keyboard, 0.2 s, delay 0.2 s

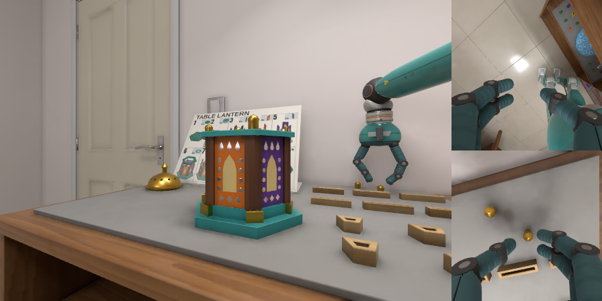R 417 73 538, 1 100 0, 81 -1 -59, 28, tips 0 -23 145, 12 22 146, -12 21 147. L -389 -111 -17, 0 100 0, 91 0 42, 35, tips 0 27 145, 12 -25 146, -12 -25 146. Base. Head -25 0. Camera 124, 0 0 100, 100 0 0

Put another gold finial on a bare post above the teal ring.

R> f5 x18 thumb 0 1 1 index 0 -1 1 middle 0 -1 1
